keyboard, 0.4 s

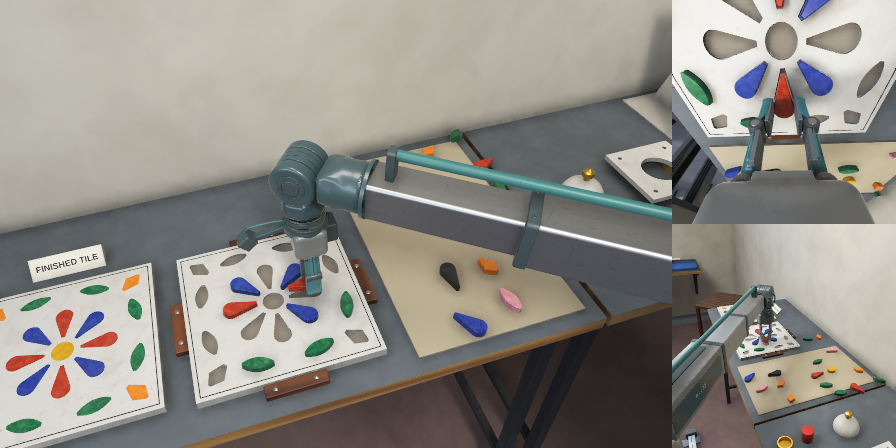R -70 729 615, 0 100 0, -29 0 96, 26. Base. Camera 780, -3 70 71, 100 4 0

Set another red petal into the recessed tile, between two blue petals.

> f15 x9
